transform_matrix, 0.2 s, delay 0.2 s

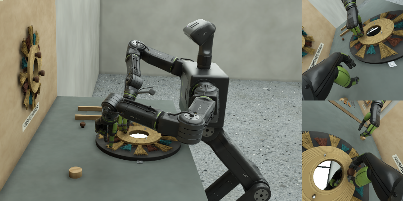R 366 45 906, 0 0 -100, 44 90 0, 19, tips 14 30 124, 24 64 125, 7 64 125, -10 43 56, -22 42 50. L 432 277 943, 0 0 -100, -27 96 0, 34, tips 15 -22 125, 24 -71 125, 6 -71 125, -10 -40 66, -21 -39 60. Base. Camera 382 1677 1580, -7 -95 -31, -100 6 6
right matrix: -0.899 0.438 0.003 0.366 0.438 0.899 -0.003 0.045 -0.004 -0.001 -1.000 0.906; gripper: 0.019; thumb: 0.014 0.030 0.124; index: 0.024 0.064 0.125; middle: 0.007 0.064 0.125; ring: -0.010 0.043 0.056; little: -0.022 0.042 0.050
left matrix: -0.964 -0.265 -0.004 0.432 -0.265 0.964 -0.004 0.277 0.005 -0.003 -1.000 0.943; gripper: 0.034; thumb: 0.015 -0.022 0.125; index: 0.024 -0.071 0.125; middle: 0.006 -0.071 0.125; ring: -0.010 -0.040 0.066; little: -0.021 -0.039 0.060
base: 0.000 0.000 0.000

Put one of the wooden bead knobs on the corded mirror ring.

right matrix: -0.364 0.931 -0.001 0.366 0.931 0.364 -0.003 0.047 -0.002 -0.002 -1.000 0.905; gripper: 0.004; thumb: 0.018 0.046 0.119; index: 0.022 0.054 0.122; middle: 0.007 0.058 0.123; little: -0.021 0.041 0.051
left matrix: -0.964 -0.265 -0.004 0.432 -0.265 0.964 -0.003 0.277 0.005 -0.002 -1.000 0.943
